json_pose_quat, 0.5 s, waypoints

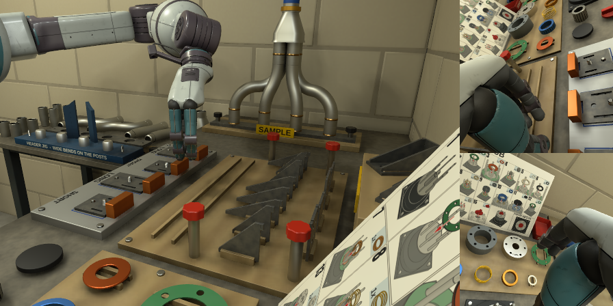R 672 -297 321, 0 0 -100, 93 -36 0, 119, tips 21 -14 152, 30 130 154, 6 130 155. L 731 200 80, 1 -2 -100, -44 90 -2, 21, tips 22 -37 153, 30 -78 154, 6 -78 154. Base. Camera 1069 -351 295, -38 87 -33, 91 40 2
{"right": {"position": [0.672, -0.297, 0.321], "rotation": [0.000, -0.825, -0.566, -0.001], "gripper": 0.119, "thumb": [0.021, -0.014, 0.152], "index": [0.030, 0.130, 0.154], "middle": [0.006, 0.130, 0.155]}, "left": {"position": [0.731, 0.200, 0.080], "rotation": [0.001, -0.229, 0.973, -0.012], "gripper": 0.021, "thumb": [0.022, -0.037, 0.153], "index": [0.030, -0.078, 0.154], "middle": [0.006, -0.078, 0.154]}, "base": [0.000, 0.000, 0.000]}

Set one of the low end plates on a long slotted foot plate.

{"right": {"position": [0.672, -0.297, 0.322], "rotation": [0.000, -0.824, -0.566, -0.001]}, "left": {"position": [0.847, 0.148, 0.118], "rotation": [0.029, -0.443, 0.896, -0.032], "gripper": 0.014, "thumb": [0.022, -0.040, 0.153], "index": [0.030, -0.075, 0.154], "middle": [0.006, -0.075, 0.154]}}
